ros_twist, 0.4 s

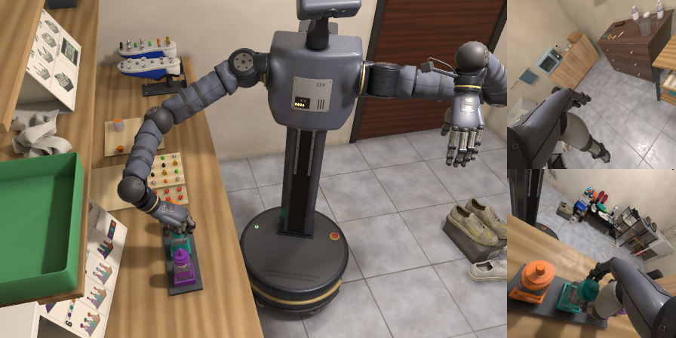R 519 -362 123, 0 0 -100, -18 98 0, 39, tips 15 19 124, 24 73 126, 6 73 125, -10 40 62, -21 39 56. L 421 355 471, 0 0 -100, -100 0 0, 96, tips 15 12 123, 21 -106 124, 4 -106 125, -13 -107 122, -28 -104 102. Base. Camera 1352 -9 1184, -73 -10 -68, -15 99 1

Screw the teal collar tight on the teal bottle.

right_twist: {linear: {x: 0.001, y: -0.002, z: -0.001}, angular: {x: -0.01, y: -0.01, z: -1.70}}
right_gripper: {position: 0.024}
right_thumb: {thumb_x: 0.000, thumb_y: 0.004, thumb_z: 0.000}
right_index: {index_x: 0.001, index_y: -0.003, index_z: -0.001}
right_middle: {middle_x: 0.000, middle_y: -0.004, middle_z: -0.001}
right_ring: {ring_x: 0.000, ring_y: 0.000, ring_z: -0.007}
right_little: {little_x: -0.001, little_y: 0.001, little_z: -0.005}
left_twist: {linear: {x: 0.000, y: 0.000, z: 0.000}, angular: {x: 0.00, y: 0.00, z: 0.00}}
left_gripper: {position: 0.096}
left_thumb: {thumb_x: 0.000, thumb_y: 0.000, thumb_z: 0.000}
left_index: {index_x: 0.000, index_y: 0.000, index_z: 0.000}
left_middle: {middle_x: 0.000, middle_y: 0.000, middle_z: 0.000}
left_ring: {ring_x: 0.000, ring_y: 0.000, ring_z: 0.000}
left_little: {little_x: 0.000, little_y: 0.000, little_z: 0.000}
cmd_vel: {linear: {x: 0.000, y: 0.000}, angular: {z: 0.000}}
